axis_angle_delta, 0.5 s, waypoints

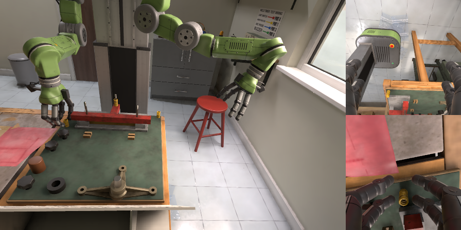R 280 -183 40, 0 0 -100, -99 17 0, 26, tips 19 -21 146, 18 21 146, -18 22 146, -18 -22 146. L 246 475 130, 2 -38 -93, 100 3 0, 126, tips 18 74 147, 18 -74 147, -18 -74 147, -18 74 147. Base. Camera 872 153 487, -82 13 -55, 7 99 12

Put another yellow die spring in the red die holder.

right position: 0.0 0.0 0.0; gripper: 1.2; thumb: 0.0 0.8 0.0; index: 0.0 -0.7 0.0; middle: 0.0 -0.9 0.0; ring: 0.0 0.9 0.0
left thumb: 0.0 0.0 0.0; index: 0.0 0.0 0.0; middle: 0.0 0.0 0.0; ring: 0.0 0.0 0.0
base: 0.0 0.0 0.0
